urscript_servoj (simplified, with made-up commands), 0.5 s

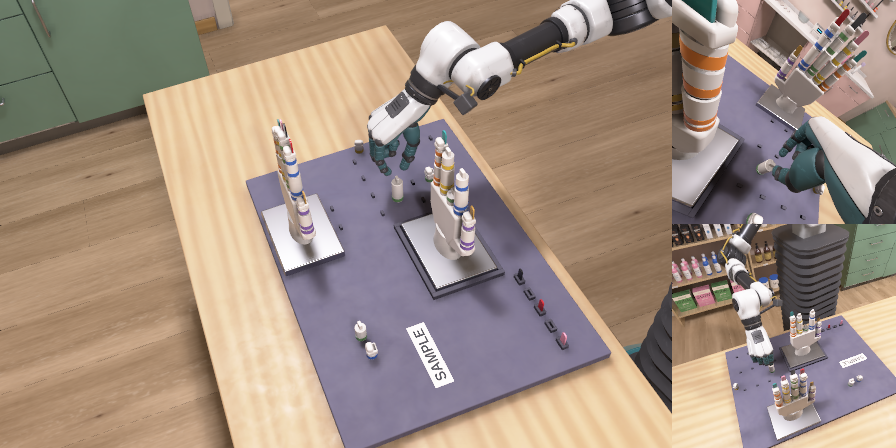R joints -2 52 95 43 -55 18, 448 -509 940, 1 3 -100, 98 -19 0, 6, tips 15 32 125, 15 62 126, 6 44 74, -10 40 66, -21 39 60. Torso joints 451. Base. Camera 885 211 1783, -26 -60 -76, -87 49 -9
servoj([-0.0340, 0.9113, 1.6586, 0.7505, -0.9608, 0.3183])
rq_move(239)
set_thumb([0.015, 0.032, 0.125])
set_index([0.015, 0.062, 0.126])
set_middle([0.006, 0.044, 0.074])
set_ring([-0.010, 0.040, 0.066])
set_little([-0.021, 0.039, 0.060])
set_torso([0.451])
set_base([0.000, 0.000, 0.0000])

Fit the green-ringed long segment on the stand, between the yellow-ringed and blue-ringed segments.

servoj([-0.0278, 0.8770, 1.6550, 0.6884, -0.9733, 0.3089])
rq_move(236)
set_thumb([0.015, 0.031, 0.125])
set_index([0.015, 0.063, 0.126])
set_middle([0.006, 0.043, 0.074])
set_base([0.000, 0.000, 0.0001])
